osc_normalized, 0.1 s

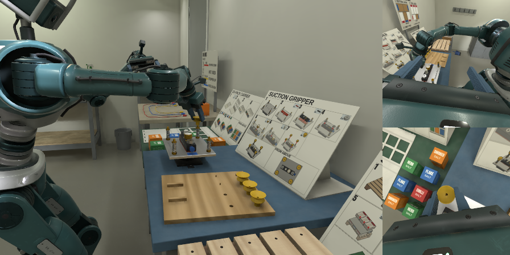R 602 -49 153, 47 20 -86, 41 -91 0, 37. L 434 126 351, -15 -96 -22, -97 18 -14, 110. Base. Camera 107 -963 386, 44 86 -26, 89 -45 1

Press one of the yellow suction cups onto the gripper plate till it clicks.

[0.002, -0.001, -0.023, 0.000, 0.000, 0.000, 0.43, 0.000, 0.000, 0.000, 0.000, 0.000, 0.000, -1.00, 0.000, 0.000, 0.000]
